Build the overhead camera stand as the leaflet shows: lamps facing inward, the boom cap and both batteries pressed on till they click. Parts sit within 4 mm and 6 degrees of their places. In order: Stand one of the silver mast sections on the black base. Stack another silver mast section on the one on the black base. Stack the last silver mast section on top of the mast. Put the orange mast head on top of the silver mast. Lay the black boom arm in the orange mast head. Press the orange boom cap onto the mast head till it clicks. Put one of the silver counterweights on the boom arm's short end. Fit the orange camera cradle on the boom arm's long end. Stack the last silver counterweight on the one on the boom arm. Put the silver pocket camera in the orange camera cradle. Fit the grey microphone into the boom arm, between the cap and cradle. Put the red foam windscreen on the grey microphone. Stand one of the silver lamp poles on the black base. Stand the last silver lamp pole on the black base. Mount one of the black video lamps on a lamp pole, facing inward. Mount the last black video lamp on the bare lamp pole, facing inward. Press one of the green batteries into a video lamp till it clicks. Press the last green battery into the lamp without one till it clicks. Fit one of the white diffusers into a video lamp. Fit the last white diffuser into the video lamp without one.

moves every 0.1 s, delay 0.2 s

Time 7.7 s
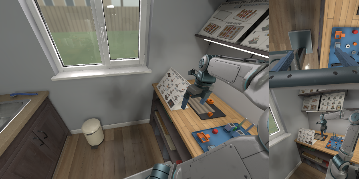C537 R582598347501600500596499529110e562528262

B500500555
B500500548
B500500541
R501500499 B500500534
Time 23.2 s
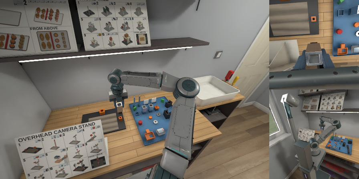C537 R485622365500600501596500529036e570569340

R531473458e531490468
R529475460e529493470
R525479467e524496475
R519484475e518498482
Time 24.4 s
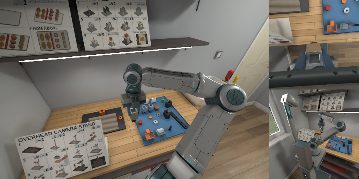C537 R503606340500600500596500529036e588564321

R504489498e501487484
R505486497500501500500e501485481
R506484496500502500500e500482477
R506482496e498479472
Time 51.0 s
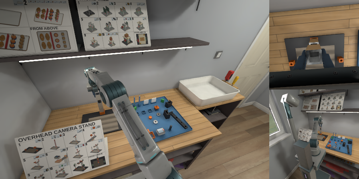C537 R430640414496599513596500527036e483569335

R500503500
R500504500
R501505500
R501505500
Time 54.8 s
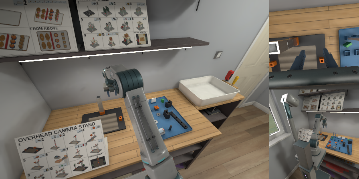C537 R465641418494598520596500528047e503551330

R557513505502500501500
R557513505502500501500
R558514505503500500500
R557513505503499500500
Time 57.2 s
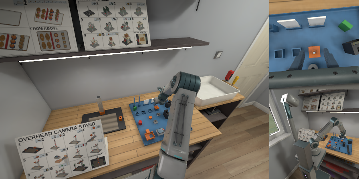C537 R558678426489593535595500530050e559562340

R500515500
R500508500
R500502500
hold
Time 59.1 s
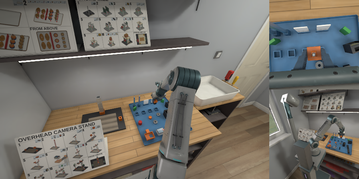C537 R547659425489592536595500530035e547549332

R442485495
R441484495
R441484495
R442484495
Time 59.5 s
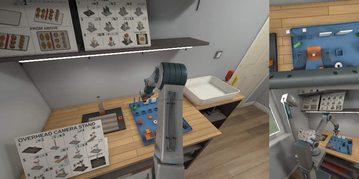C537 R521652422489593536596500529035e531544329

R442484494
R442484495500501500500
R442484495
R441485495
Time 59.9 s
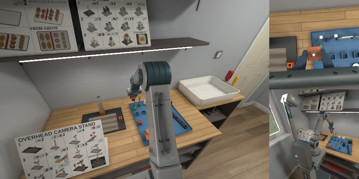C537 R495645420489593536596500529035e517543325

R442485495
R442484495
R442484495
R441485495500501501500
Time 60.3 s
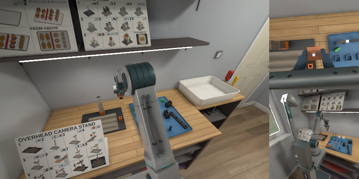C537 R469638418490593536596500528035e504544323

R442484495
R445485495
R450487496
R464496497
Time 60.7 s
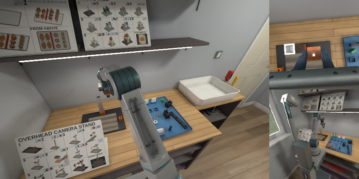C537 R444632416489593536596500527035e491549322

R478505498
R491506499
R497501500
hold
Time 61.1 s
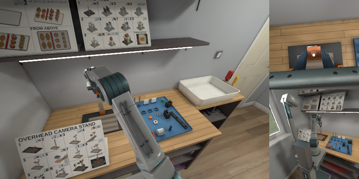C537 R430631414489593536596500527035e485554323

hold
hold
R500501500
R500503500
R500504500
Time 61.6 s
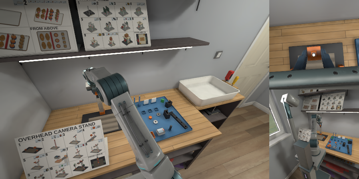C537 R429631415489593536596501527035e485554323

R501503500
R501503500
R500504500
R500505501
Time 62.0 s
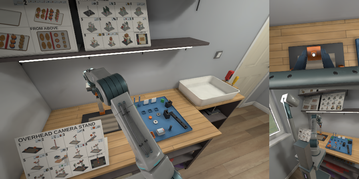C537 R429633415489593536596501527035e485555323

R500505500
R500505500
R500505500
R500505500
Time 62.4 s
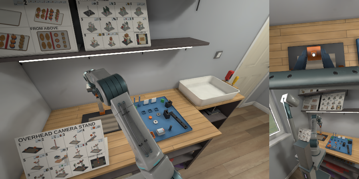C537 R429636415489593536596501527035e484555324

R500504500
R500504500
R501505501
R501505501
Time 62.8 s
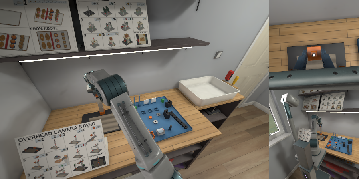C537 R429638415489593536596500527035e484556324

R500505500
R500505500
R500505500
R500503500
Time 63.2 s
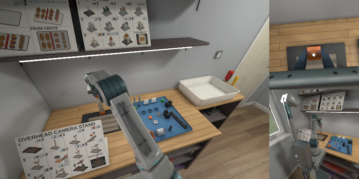C537 R429640415489593536596501527035e484557325

R500503500
hold
hold
R500500500
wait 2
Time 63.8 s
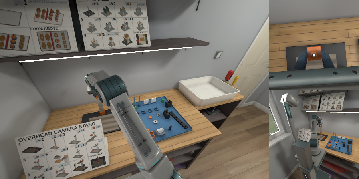C537 R429640415489593536596500527035e484557325

hold
R500500501500500500512
hold
hold
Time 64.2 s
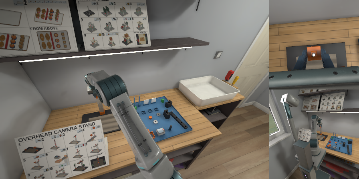C537 R429640415489593536596500527046e484557325

hold
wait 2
R501489500
R505477499
R517468497
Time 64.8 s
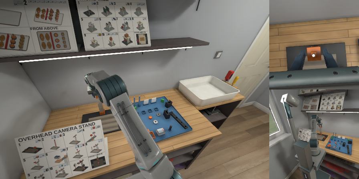C537 R429640415489593536596500527047e484556324

R530467496
R544483495500499500500
R555502494500498499500
R559514493500498499500
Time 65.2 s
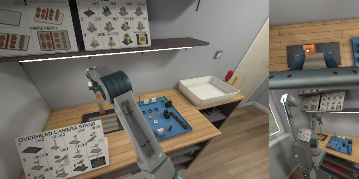C537 R439627414489592536596501528047e493547320

R558517493500498500497
R558518493499498500497
R559518493499498500500
R559519493
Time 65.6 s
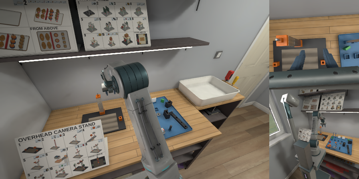C537 R464633411488592536595500531044e506539317

R558519493500498500500
R557518493
R559518493500498499500
R559518493
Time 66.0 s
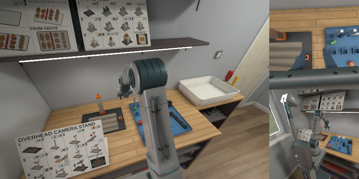C537 R490641408487593536594500533044e519536316

R558518493499498500500
R558518493499498500500
R558519494500498500500
R558519493500498500500
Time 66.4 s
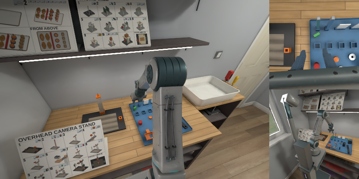C537 R519650404486593535593500536044e534536317

R559518493
R558518493500498500500
R558518493
R558518494500498500500
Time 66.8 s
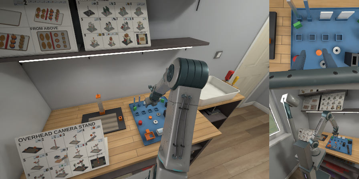C537 R541657402485593535592500538044e551540319

R558518494500498500497
R558518493500498499500
R559518493
R558518493500499500500
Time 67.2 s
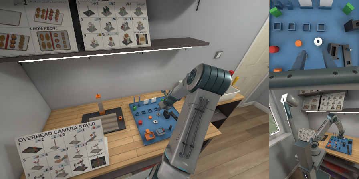C537 R567665399484593534591500541041e569546318

R557519494500498500500
R551523495500498500500
R541528495
R524529497
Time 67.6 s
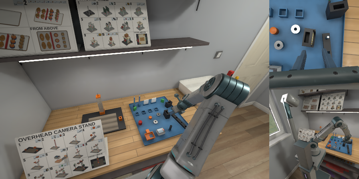C537 R594675395483593534590500544041e585557317

R509525499
R501514500
hold
R500500500
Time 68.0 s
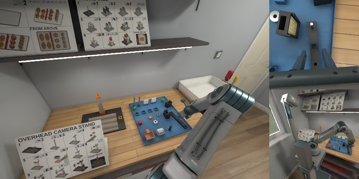C537 R601685394483593534590500544041e592565318

hold
R500501500
R500506500
R499511501
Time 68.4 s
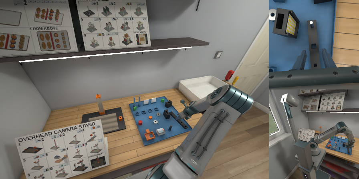C537 R601685395483593534590500544041e592565318

R499513501
R500511500
R500506500
R500502500
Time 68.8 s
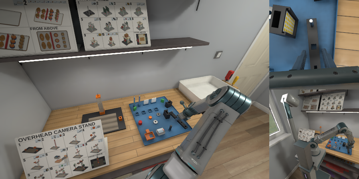C537 R601690395483593534590500544041e593568320

hold
R500500500500500500460
hold
hold
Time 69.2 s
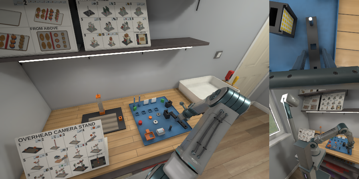C537 R601691395484593534590500544041e594568320

hold
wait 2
R500487500
R498473500
R492460500
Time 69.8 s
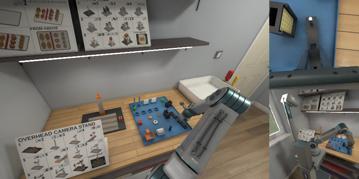C537 R601691395483593534590500544028e593567320

R483455501
R470459503500501500500
R456468503
R447476504500501500500
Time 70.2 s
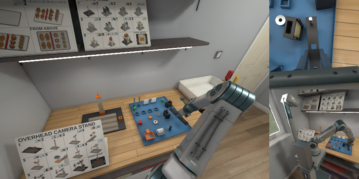C537 R596673395484593534590500544028e583554316

R443481505500502500500
R442484505
R442484505500501500500
R443484505500502501500
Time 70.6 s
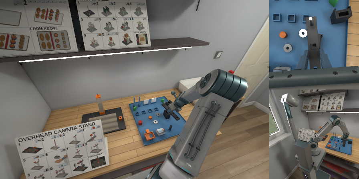C537 R572663397485593534591499541028e568544316

R442484505500502501500
R442484504500502500500
R442483505
R442483505500501500500
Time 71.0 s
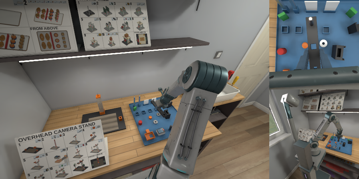C537 R547657400485593535592500539028e550538317

R442484505500502500500
R442484505500502501500
R442483505500502501500
R443483505500502500500
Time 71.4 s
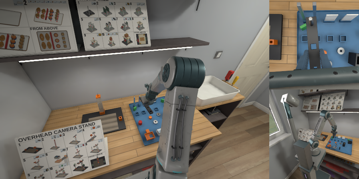C537 R521650402487593535593500537028e534535316

R442483505501501500500
R441484505501501500500
R442484506500502500500
R443484506500502500500
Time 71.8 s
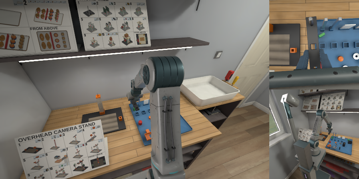C537 R492642405487593535594500534028e520535314

R443484505501502500500
R442483505501502501500
R442483505500502501500
R442483506500502500500
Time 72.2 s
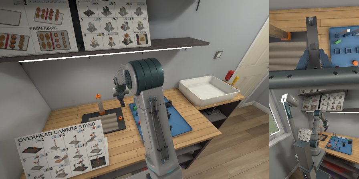C537 R470636407489593536595500531028e507538315

R442484505
R445485505501501500500
R451487505501502501500
R464496504
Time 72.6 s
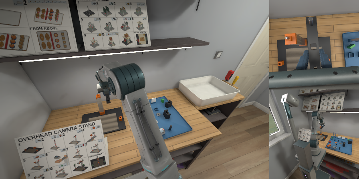C537 R442628409490593536596499528028e494545318

R478505502
R490505501
R498501500500500500500
R501499499
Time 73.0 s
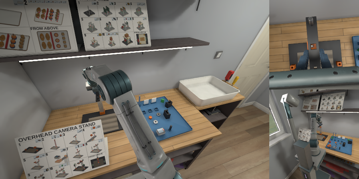C537 R431629410490593536596500527028e487550320

hold
hold
R500501500
R501503500
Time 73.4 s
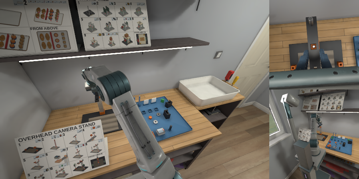C537 R431629410490593536596500527028e487550320

R501504500
R500504499
R500504499
R500504500
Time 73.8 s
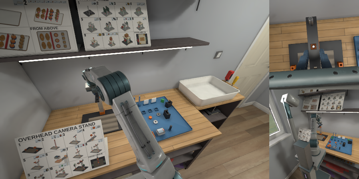C537 R431631410490593536596500527028e487551320

R500504500
R501504500
R501505500
R500505500
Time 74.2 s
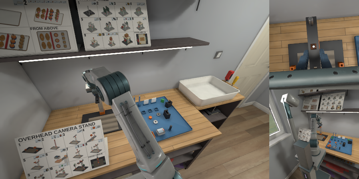C537 R431633410490593536596500527028e487551320

R500505500
R500505500
R500505500
R500505500
